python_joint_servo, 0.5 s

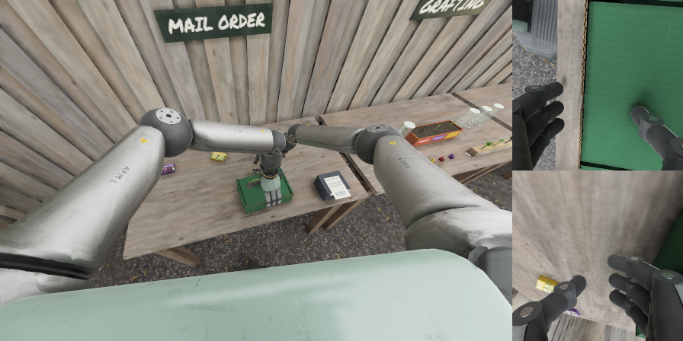R joints 73 22 -110 57 -32 21 -63, 654 -68 57, 12 54 -83, -94 -20 -27, 24, tips 0 -22 145, 23 20 146, 0 20 147, -23 20 147. L joints 85 -10 -117 71 -63 9 5, 464 -98 96, -8 -1 -100, 97 21 -8, 75, tips 0 47 145, 23 -45 146, 0 -46 147, -23 -45 147. Torso joints 908. Base. Head -6 55. Camera 124 -8 774, 57 -6 -82, -10 -99 0
right.servo_j([1.268, 0.383, -1.916, 0.990, -0.561, 0.364, -1.106])
right.gripper.move(0.024)
right.move_thumb(0.000, -0.022, 0.145)
right.move_index(0.023, 0.020, 0.146)
right.move_middle(0.000, 0.020, 0.147)
right.move_ring(-0.023, 0.020, 0.147)
left.servo_j([1.486, -0.173, -2.049, 1.235, -1.100, 0.151, 0.083])
left.gripper.move(0.075)
left.move_thumb(0.000, 0.047, 0.145)
left.move_index(0.023, -0.045, 0.146)
left.move_middle(0.000, -0.046, 0.147)
left.move_ring(-0.023, -0.045, 0.147)
torso.move(0.908)
base.move(0.000, 0.000, 0.000)
head.move(-0.104, 0.957)

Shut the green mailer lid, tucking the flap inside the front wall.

right.servo_j([1.279, 0.414, -1.887, 0.972, -0.592, 0.388, -1.052])
right.gripper.move(0.025)
right.move_middle(0.000, 0.020, 0.146)
right.move_ring(-0.023, 0.020, 0.146)
left.servo_j([1.492, -0.169, -2.042, 1.239, -1.108, 0.169, 0.077])
left.gripper.move(0.080)
left.move_thumb(0.000, 0.051, 0.146)
left.move_middle(0.000, -0.045, 0.147)
